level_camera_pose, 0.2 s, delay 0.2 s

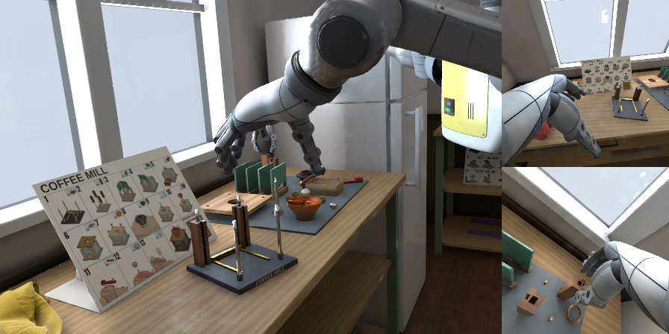R 32 336 1742, 0 100 0, -87 0 49, 39, tips 14 23 134, 26 78 135, 7 78 135, -11 43 71. L 23 131 604, 8 86 51, 94 10 -32, 104, tips 9 10 133, 25 -112 135, 6 -113 135, -11 -113 131. Base. Camera 473, -2 23 97, 100 8 0
R508584686500600500413500549039t500500500i500500500m500500500r500500500 L506533401508586551594510468104t500500500i500500500m500500500r500500500 B500500500

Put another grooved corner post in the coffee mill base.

R508590685500600500413500549039
